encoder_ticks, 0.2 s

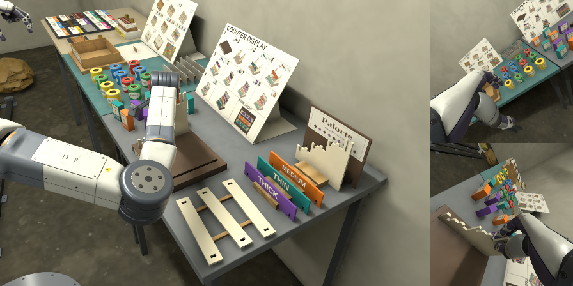R joints 51 56 -48 105 78 -54 -40, 592 -220 109, 41 -3 -91, 33 94 11, 1, tips 14 39 125, 24 55 126, 6 55 125, -10 43 56, -22 42 51. L joints 95 92 -74 114 97 -62 2, 482 395 273, 16 -7 -98, -91 37 -18, 76, tips 15 -1 125, 24 -92 125, 6 -92 125, -10 -40 66, -21 -39 59. Torso joints 651. Base. Camera -48 -876 664, 65 48 -59, 60 -80 0
2632,2689,1499,3244,2937,1432,1596,1,14,39,125,24,55,126,6,55,125,-10,43,56,-22,42,51,3134,3093,1203,3349,3155,1342,2075,76,15,-1,125,24,-92,125,6,-92,125,-10,-40,66,-21,-39,59,651,0,0,2048

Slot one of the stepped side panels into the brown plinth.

2632,2689,1499,3243,2937,1432,1596,7,14,35,125,24,60,126,6,60,125,-10,42,56,-22,42,51,3134,3092,1203,3349,3154,1342,2075,76,15,-1,124,24,-93,125,6,-93,125,-10,-40,66,-21,-39,59,651,0,0,2048
